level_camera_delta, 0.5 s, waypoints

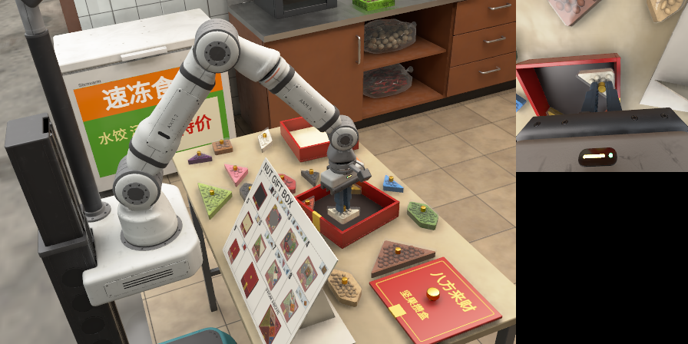R 148 874 1140, 1 100 0, -82 1 -58, 12. Base. Camera 983, -5 55 84, 100 9 0

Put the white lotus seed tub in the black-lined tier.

R499513496499502501488 B500500500
